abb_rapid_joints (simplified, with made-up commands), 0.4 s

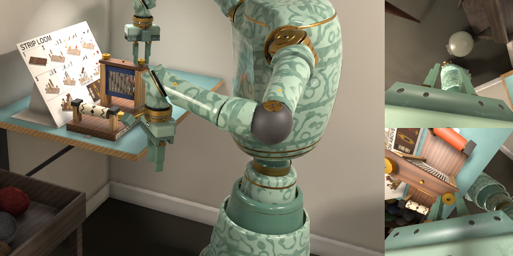R joints -43 129 50 120 130 -85 -20, 428 -252 213, 0 0 -100, -97 -22 0, 28. L joints 65 66 -60 116 116 -116 100, 431 325 125, 0 0 -100, 26 -97 0, 43. Torso joints 290. Base. Camera 568 1489 741, -17 -90 -40, -98 16 7
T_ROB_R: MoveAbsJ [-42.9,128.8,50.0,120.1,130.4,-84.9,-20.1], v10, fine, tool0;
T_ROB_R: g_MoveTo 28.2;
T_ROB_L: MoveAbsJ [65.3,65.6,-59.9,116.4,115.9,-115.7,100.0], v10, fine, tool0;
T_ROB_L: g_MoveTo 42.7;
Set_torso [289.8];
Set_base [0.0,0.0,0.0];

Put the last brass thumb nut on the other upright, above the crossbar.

T_ROB_R: MoveAbsJ [-36.5,132.8,41.1,120.0,131.6,-77.1,23.0], v100, fine, tool0;
T_ROB_R: g_MoveTo 23.9;
T_ROB_L: MoveAbsJ [65.3,65.6,-59.9,116.3,115.9,-115.7,99.9], v10, fine, tool0;
Set_base [0.0,-0.2,0.0];
